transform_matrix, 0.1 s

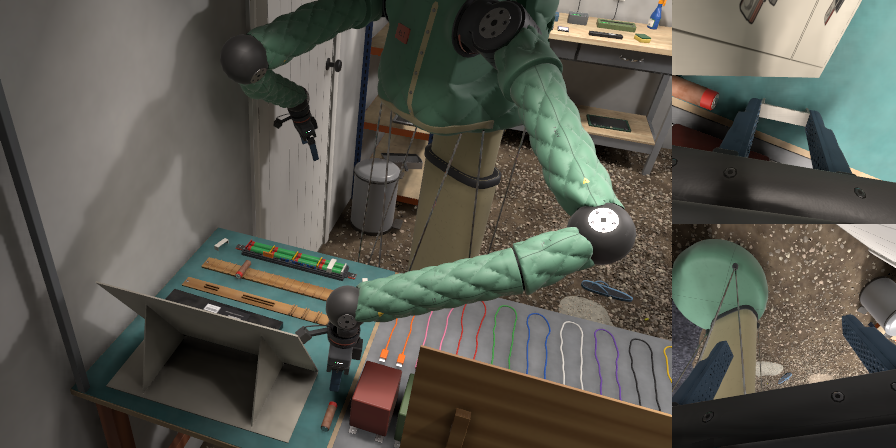R 226 -394 86, -29 0 -96, -19 -98 6, 110. L 662 478 21, 5 -3 -100, -61 -79 -1, 45. Base. Camera 1153 1152 1004, -47 -68 -57, -84 53 6
right matrix: 0.940 -0.185 -0.285 0.226 -0.193 -0.981 0.000 -0.394 -0.280 0.055 -0.958 0.086; gripper: 0.110
left matrix: 0.790 -0.611 0.047 0.662 -0.611 -0.791 -0.030 0.478 0.055 -0.005 -0.998 0.021; gripper: 0.045
base: 0.000 0.000 0.000

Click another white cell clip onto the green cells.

right matrix: 0.940 -0.185 -0.285 0.226 -0.193 -0.981 -0.001 -0.394 -0.280 0.056 -0.958 0.086
left matrix: 0.790 -0.611 0.047 0.661 -0.611 -0.791 -0.029 0.477 0.055 -0.006 -0.998 0.030; gripper: 0.035
